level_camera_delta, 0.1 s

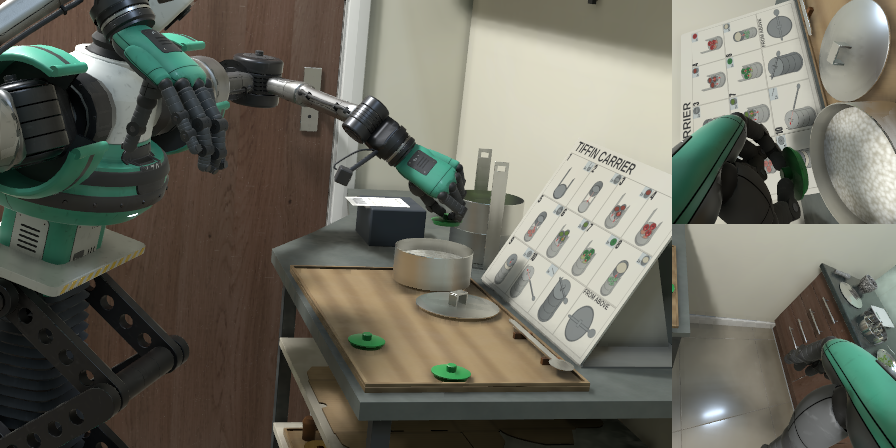R -162 223 1224, -1 100 1, 89 1 -46, 96, tips 15 -12 123, 21 106 124, 4 106 125, -13 107 122, -28 104 102. L 229 412 1842, 50 74 45, -66 -1 75, 3, tips 17 -34 106, 19 -58 107, 6 -45 63, -10 -43 56, -22 -41 51. Base. Camera 535, 2 23 97, 100 -8 0

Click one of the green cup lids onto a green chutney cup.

R500500500500500500500i500500500r500500500 L502489554500514500497t501493497i501507497m500501501r500500500l500500500 B500500500
